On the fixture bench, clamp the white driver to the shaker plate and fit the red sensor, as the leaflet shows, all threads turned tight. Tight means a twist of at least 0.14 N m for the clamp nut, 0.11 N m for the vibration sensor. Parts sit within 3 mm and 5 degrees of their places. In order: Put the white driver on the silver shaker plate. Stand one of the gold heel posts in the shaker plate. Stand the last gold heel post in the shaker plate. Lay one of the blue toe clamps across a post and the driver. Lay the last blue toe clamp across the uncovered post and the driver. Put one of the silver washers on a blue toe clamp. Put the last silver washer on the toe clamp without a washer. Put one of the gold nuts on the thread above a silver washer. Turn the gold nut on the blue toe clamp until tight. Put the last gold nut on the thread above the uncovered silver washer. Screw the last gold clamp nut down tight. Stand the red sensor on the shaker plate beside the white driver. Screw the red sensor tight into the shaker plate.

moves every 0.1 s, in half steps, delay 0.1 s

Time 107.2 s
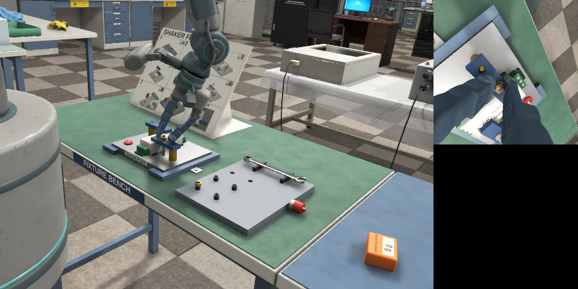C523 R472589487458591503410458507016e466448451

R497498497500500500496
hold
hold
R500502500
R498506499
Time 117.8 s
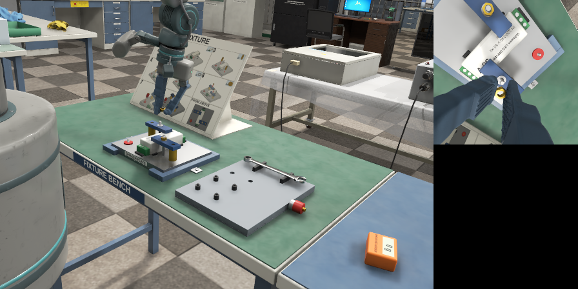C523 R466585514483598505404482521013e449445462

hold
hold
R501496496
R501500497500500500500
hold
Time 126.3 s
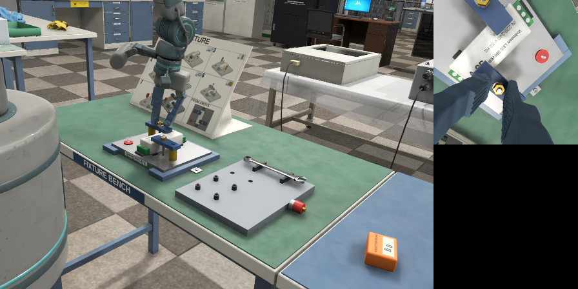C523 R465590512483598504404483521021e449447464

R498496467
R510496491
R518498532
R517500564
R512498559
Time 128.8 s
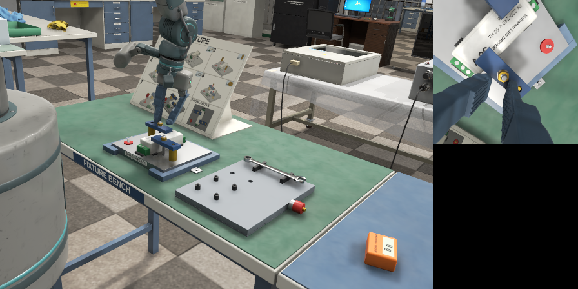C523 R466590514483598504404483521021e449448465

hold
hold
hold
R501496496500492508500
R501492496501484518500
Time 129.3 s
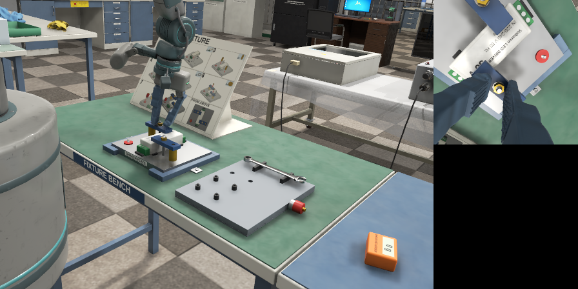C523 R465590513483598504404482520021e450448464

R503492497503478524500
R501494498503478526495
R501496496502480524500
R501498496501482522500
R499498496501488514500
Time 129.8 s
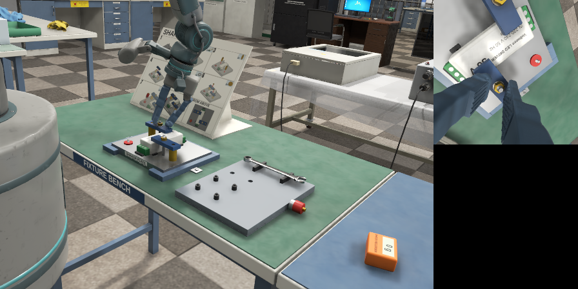C523 R466589512460592500408460501016e458455464

hold
hold
R500498498500500500496
hold
hold
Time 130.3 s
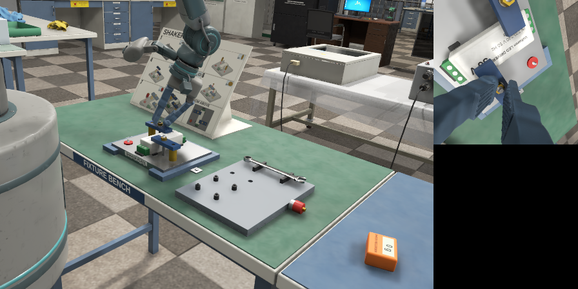C523 R466589512458591499409458498012e459457464

R500500498
R498504498
R498508498
R497510496
R497510496
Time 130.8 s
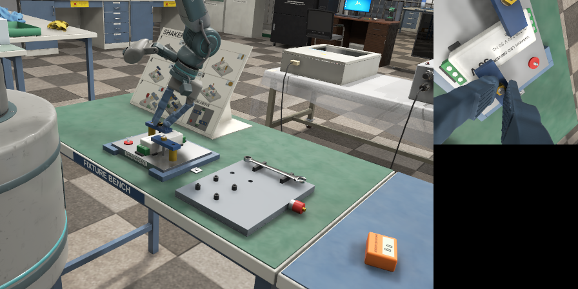C523 R466591512458591499409458498012e459457465

R495516497
hold
R495516497500500502496
hold
hold
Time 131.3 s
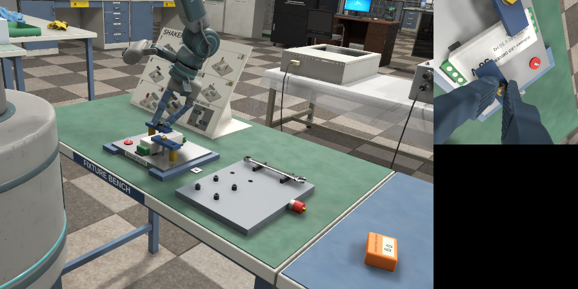C523 R466591512459591499409459498011e459458465

hold
R495514497500502500496
R496514499500516500500
R496514499500532500500
R496514501500540500500
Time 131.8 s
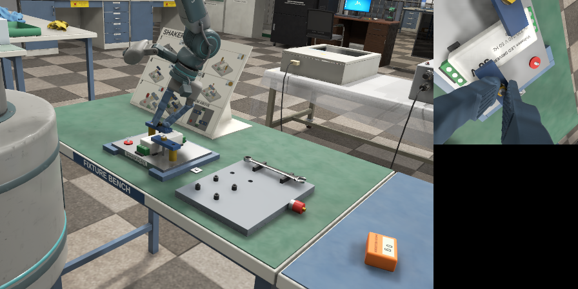C523 R466591512458591504410458507010e460457464

R496514501498542499500
R496514501497544499500
R496514500498544501500
R497514499500542500500
R497514499498542501500
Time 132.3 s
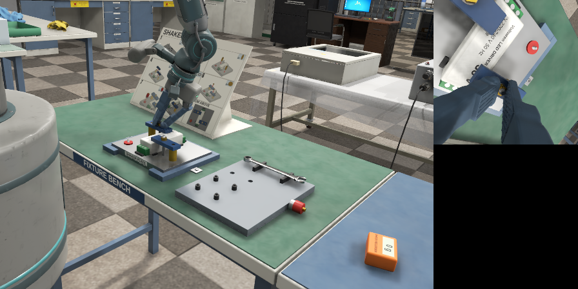C523 R466591513461591517417458536010e460453461

R497514500497544500500
R497514500497542500500
R496514499499528499500
hold
R495516496
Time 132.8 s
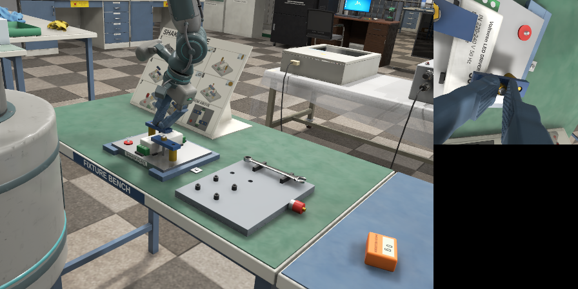C523 R466591514468591528431458558010e459450459

hold
R495512496499502502510
R495500496499502502506
R497486495
R498486493
hold
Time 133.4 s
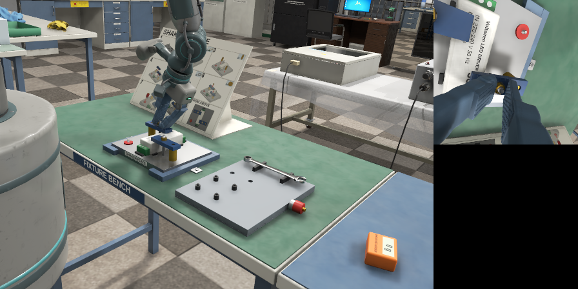C523 R466589514468591527431458559016e458448458

R500496497
hold
hold
hold
R500494497
R502488494500500500519
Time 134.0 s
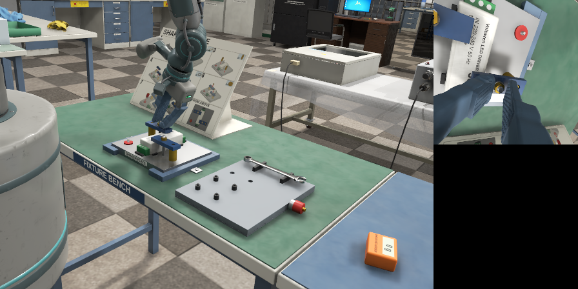C523 R466588513468591527432458559016e458448458

R517476481
R536466462504498501500
R560474442508492503500
R572492427510484507500
R579504422512478507500
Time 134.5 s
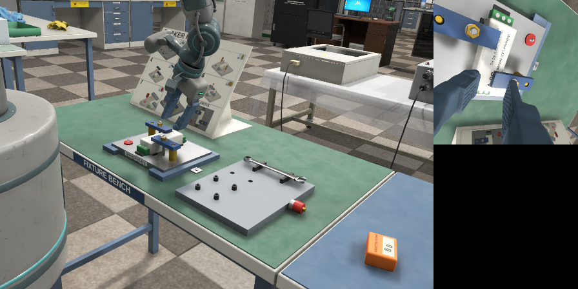C523 R480584501463588530429453552035e466445449

R579506423516474506500
R577504424520470504500
R574504424524466504500
R576504426528462500500
R577504424531458499500
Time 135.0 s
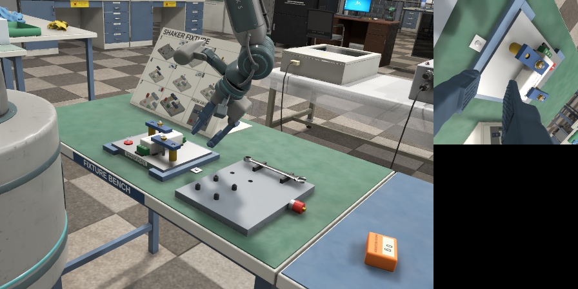C523 R500585481451580535419443517035e484454435

R576504426534456498500
R577506426535456494500
R576506426537456491500
R575504425538454490500
R575504425539454489500
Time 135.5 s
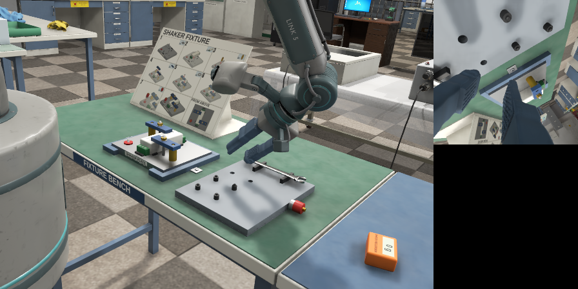C523 R519587463441571538419449470035e498469420

R576506426537458486500
R576506427537460483500
R577506427535462481500
R579508426530466479500
R576512428527472479500
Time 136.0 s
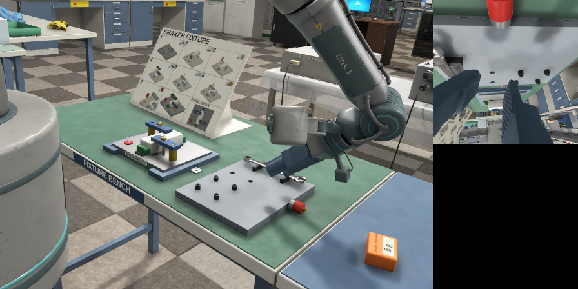C523 R540589443437568538432476430035e506488407

R561524442520480481500
R542536458512486483500
R519526481506494489500
R503508495
hold
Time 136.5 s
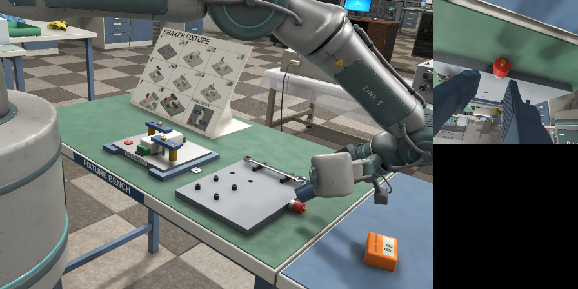C523 R550595434440570539439491421035e508500401

hold
R499498502
hold
R490512500500498500500
R479536501
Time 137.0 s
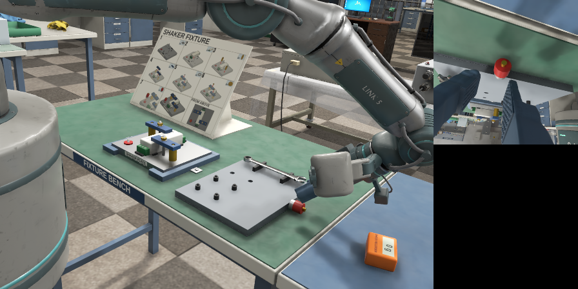C523 R549597434440570538440491421035e508501401

R478548503
R485534506
R494514508
R496502505
hold
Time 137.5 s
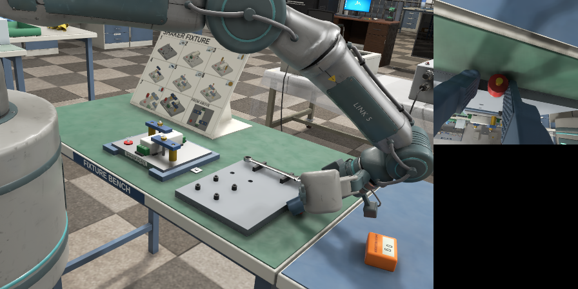C523 R547603435440570538440491421035e507505402

hold
R496496499500500500480
hold
hold
R497498500
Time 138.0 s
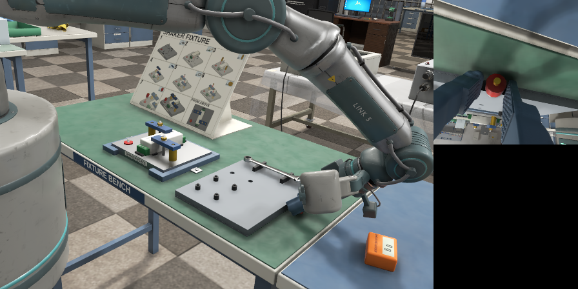C523 R547603435440570538440491421024e507505402

hold
hold
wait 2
R497474500
R497448500
R496416499494500498500
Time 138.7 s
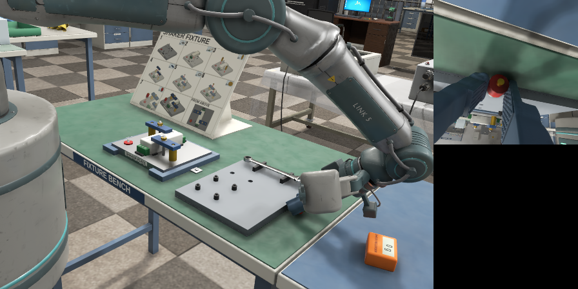C523 R547601435440570538440491421024e507500402

R489402501486498499500
R469400515477496501500
R446414528468494504500
R425444541460490504500
R411472548453488503500
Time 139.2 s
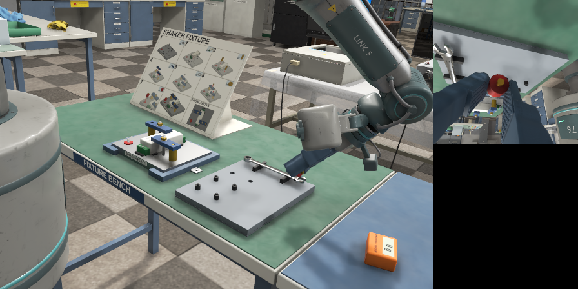C523 R538578440439577519442473423024e502474411

R403490552450484499500
R403494551448482494500
R405496548450480486500
R408496548450478479500
R410496549451474472500
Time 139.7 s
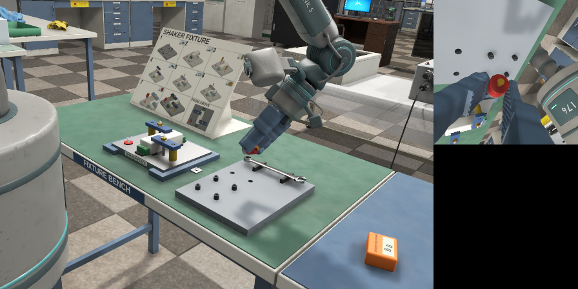C523 R514578453447580474449445434024e487461436

R412496552454472466500
R413496552461470459500
R414496552468468453500
R415496554477464451500
R415496556485464450500
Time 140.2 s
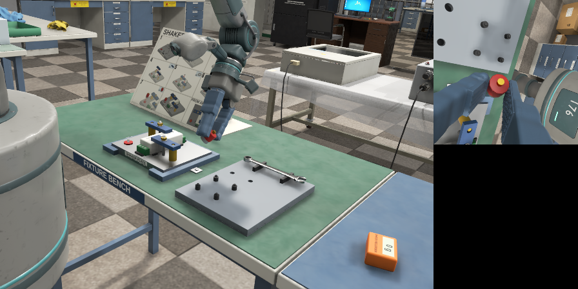C523 R494577466485579440445443439024e461453460

R417496558493462451500
R418496558500462455500
R418496560508462458500
R418498561516462463500
R416498562520462467500
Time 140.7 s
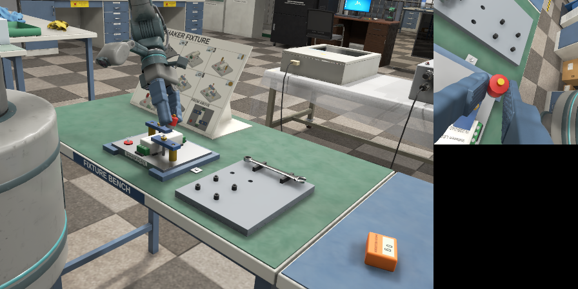C523 R472577482538573443449466421024e429448473

R415504563523464475500
R421524559524468481500
R433548549520474486500
R459570529514484491500
R485576511507492496500
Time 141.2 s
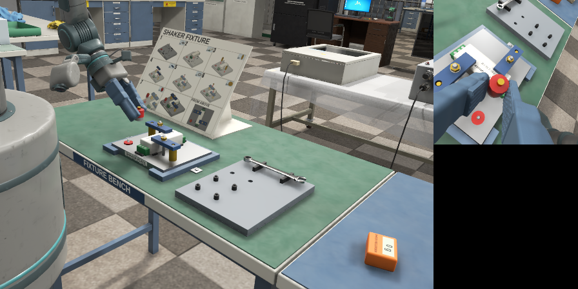C523 R452586498566570473470492405024e408454479

R499552498504496499500
R501518496
R499498496
hold
R498498499
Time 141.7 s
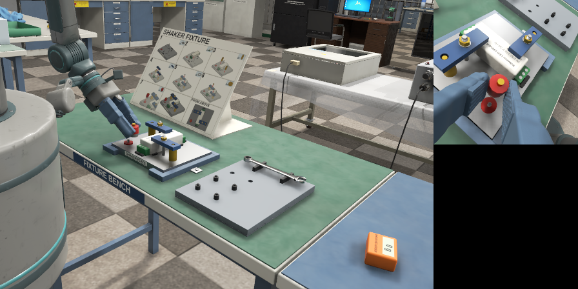C523 R452593498567570475472494404024e407459482

R487502499498500499500
R478506502494500500500
R478506502494500500500
R486504502
R496504499
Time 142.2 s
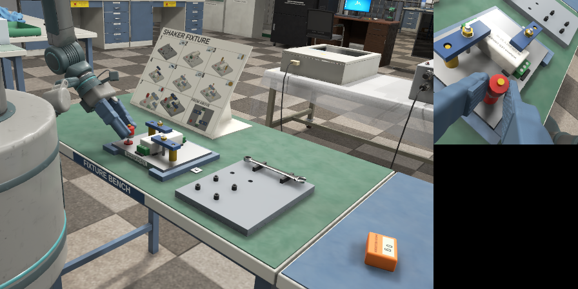C523 R448595499568569473471490405024e404462483

R499504498
hold
hold
hold
R499500496
R499504496
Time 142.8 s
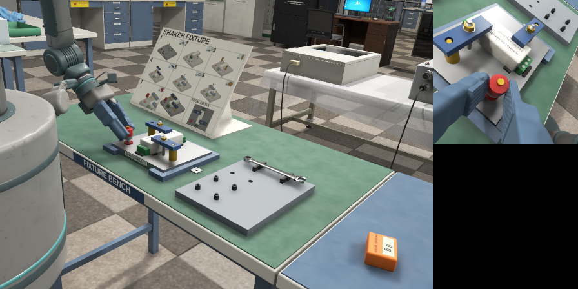C523 R447596499567569473471490405024e404463484

R501508498
R501506498
R501508498
hold
hold
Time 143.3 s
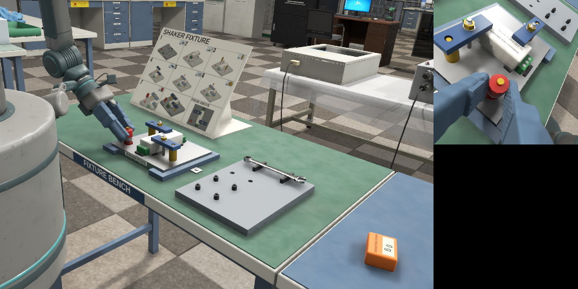C523 R447597499568568473471491405023e404464484

R501508496
hold
R501508496499500502490
R501506496
R501502496
R501496496
R501494498504500501500
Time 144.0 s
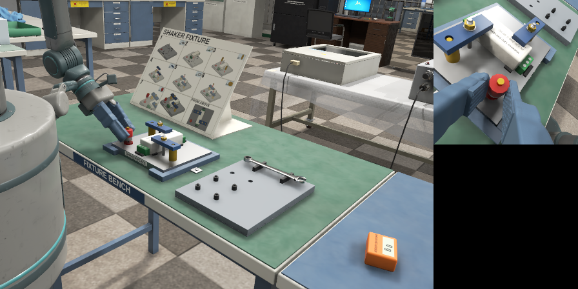C523 R447597499568568473471491405023e404463484

R502494499512500497500
R500496500
R499498498504500499500
hold
hold
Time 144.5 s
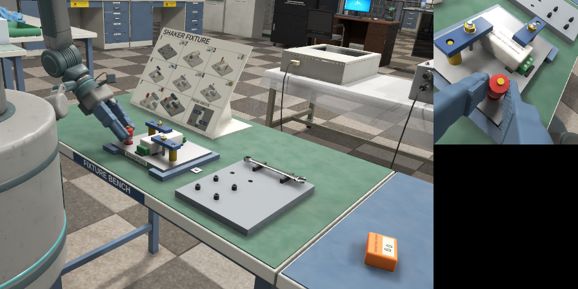C523 R448596500568569476471496404023e404462484

R499498498
R499502498
R499504498
R501506498
R501504498
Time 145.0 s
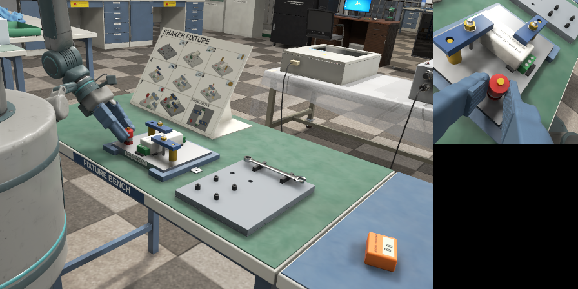C523 R448598500568569476471496404023e404463484

R499504498
hold
hold
R501500498500500500510
R501500498500500500509
hold
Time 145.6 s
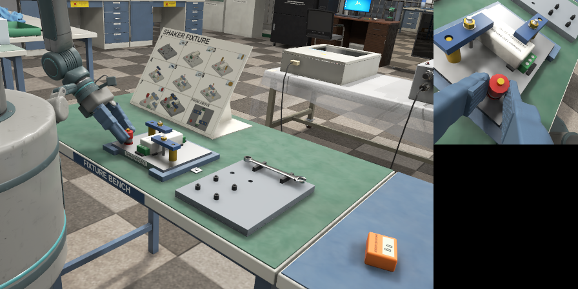C523 R448598499569569476471496404028e404464484

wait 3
R499498498
R497492497501500502500
R489468499498498507500
R484446502494496514500
R488448501485488535500
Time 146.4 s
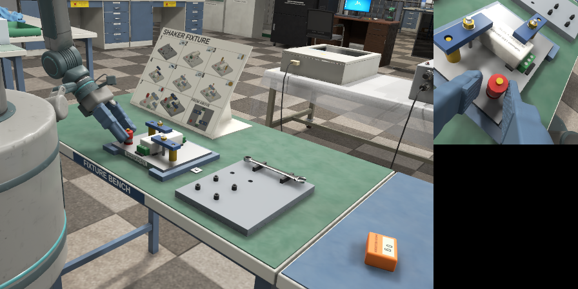C523 R446594500567571476472494404032e404458482

R497466497479482555503
R505480497481474565500
R506486497488466565500
R504490498496460561500
R506490498504456556500
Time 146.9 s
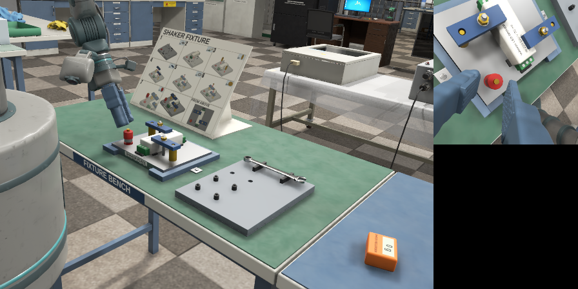C523 R446588499528593476508473404035e420443472

R510490500512452548500
R512490499519448541500
R515500499522450529500
R515514499521454520500
R512520497515466511500
